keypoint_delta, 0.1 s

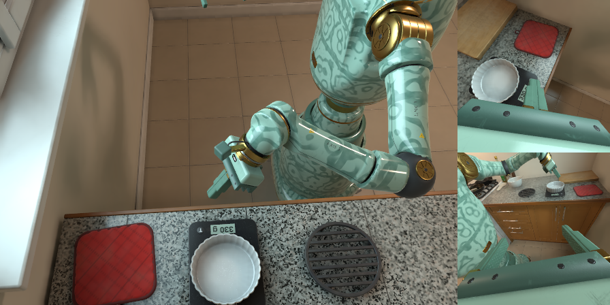R -8 638 922, 29 44 -85, -94 -4 -34, 110. L -28 714 354, -57 77 -29, -32 12 94, 0. Camera 883, 0 84 54, 100 -1 0

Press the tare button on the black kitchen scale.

R500500500500499500500499500 L490541498505502490511504492
